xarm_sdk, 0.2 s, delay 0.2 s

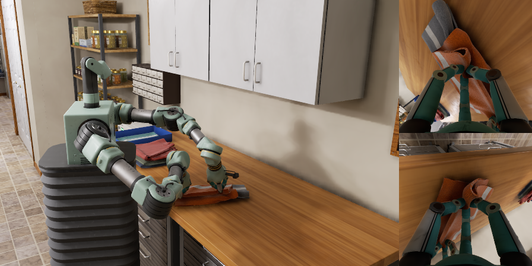R 389 -70 50, 9 54 -84, 10 83 55, 6, tips 0 -9 146, 8 8 147, -11 8 146. L 566 -76 63, 25 42 -87, -1 -90 -43, 6, tips 0 9 146, 8 -6 148, -11 -9 145. Base. Camera 243 -1589 765, 14 95 -28, 99 -15 1
right.set_servo_cartesian([388.8, -70.0, 50.1, 146.7, 1.1, 172.5])
right.set_gripper_position(38)
right.move_thumb(0.0, -8.7, 145.8)
right.move_index(7.8, 8.0, 146.7)
right.move_middle(-11.2, 7.9, 146.0)
left.set_servo_cartesian([565.7, -76.1, 62.9, -153.6, -12.8, -7.1])
left.set_gripper_position(34)
left.move_thumb(0.0, 8.9, 146.3)
left.move_index(7.6, -5.7, 147.8)
left.move_middle(-10.7, -9.2, 145.1)
base.move(0.0, 0.0, 0.0)

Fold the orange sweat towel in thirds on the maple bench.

right.set_servo_cartesian([387.4, -73.8, 47.7, 146.7, 1.1, 172.6])
right.set_gripper_position(91)
right.move_thumb(0.0, 12.0, 133.1)
right.move_index(-17.3, -9.5, 126.3)
right.move_middle(12.7, -7.1, 128.0)
left.set_servo_cartesian([565.7, -78.7, 62.1, -154.4, -12.8, -6.9])
left.set_gripper_position(104)
left.move_thumb(0.0, -12.9, 132.8)
left.move_index(-20.2, 11.5, 124.8)
left.move_middle(11.5, 6.6, 127.7)
base.move(0.0, 0.1, 0.0)
